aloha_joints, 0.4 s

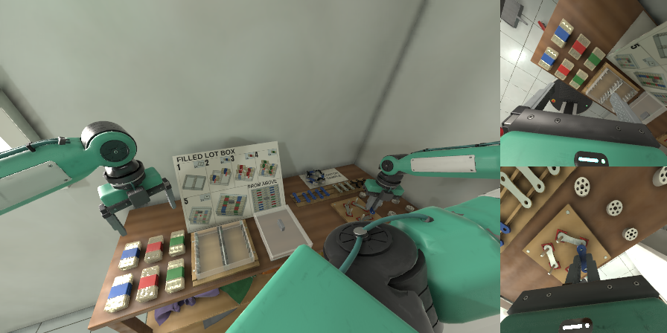R joints 56 131 -96 105 107 -55 23, 111 -746 56, 0 1 -100, -83 -56 -1, 12. L joints 99 11 -84 98 99 -96 88, 497 -64 235, 0 0 -100, 0 -100 0, 110. Torso joints 540. Base. Camera 117 -63 588, 59 -56 -58, -69 -73 0
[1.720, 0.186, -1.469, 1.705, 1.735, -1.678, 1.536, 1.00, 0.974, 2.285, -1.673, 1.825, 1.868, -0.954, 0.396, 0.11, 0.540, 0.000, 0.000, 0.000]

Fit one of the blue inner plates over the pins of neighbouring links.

[1.720, 0.187, -1.469, 1.706, 1.735, -1.678, 1.536, 1.00, 0.980, 2.248, -1.728, 1.812, 1.849, -0.900, 0.408, 0.00, 0.540, 0.000, 0.000, 0.000]
